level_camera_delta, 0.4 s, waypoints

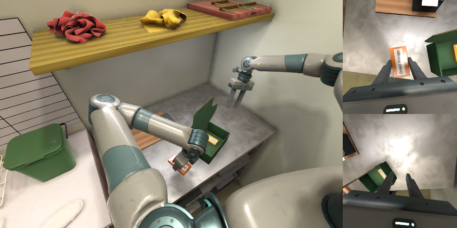R 363 629 708, -17 97 -19, 97 20 13, 44. L 31 692 364, -20 96 20, 69 0 72, 57. Base. Camera 809, -1 70 71, 100 1 0

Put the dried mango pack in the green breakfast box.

R501500500500500500500 L599494545499495500497 B500500500
